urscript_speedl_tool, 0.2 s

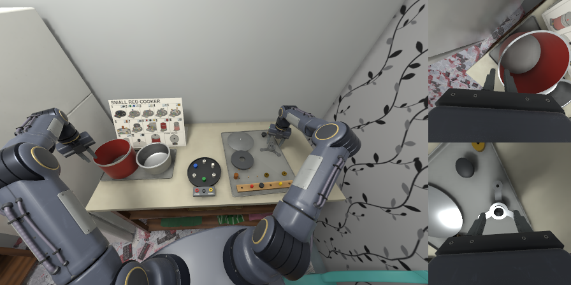R 365 641 587, 0 100 0, 94 0 -34, 62. L -574 539 398, 0 100 -1, 67 0 74, 18. Base. Head -14 47. Camera 1505, 0 74 68, 100 0 0

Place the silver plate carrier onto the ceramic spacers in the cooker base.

speedl(in_tool([-0.009, -0.011, 0.054, 0.00, 0.00, 0.00]), a=5) # right
rq_move(112) # right
speedl(in_tool([0.000, 0.000, 0.000, 0.00, 0.00, 0.00]), a=5) # left
rq_move(212) # left
set_base([0.000, 0.000, 0.00])
set_head([0.00, 0.00])
